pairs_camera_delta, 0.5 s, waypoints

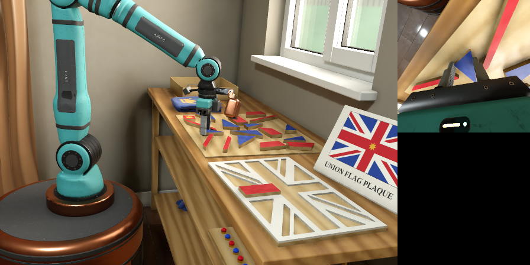R 24 -10 1465, -5 95 30, 30 -27 91, 41. Camera 1202, 5 -95 -30

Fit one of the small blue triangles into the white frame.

position x=+10 y=-25 z=-20 rotation rx=-0.3 ry=+5.4 rz=+1.9 grip=-10
